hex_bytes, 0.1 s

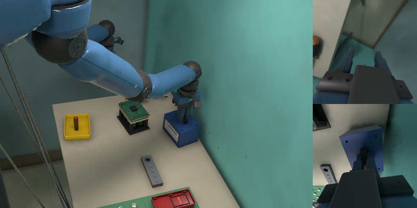R 191 977 1134, -1 100 0, 87 0 50, 14. L -148 1000 1445, 0 100 0, -60 0 80, 55. Base. Camera 1076, 5 63 78, 100 -9 0

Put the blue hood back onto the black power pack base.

8008017DA800800800FFF8008008008008008006A5800800800
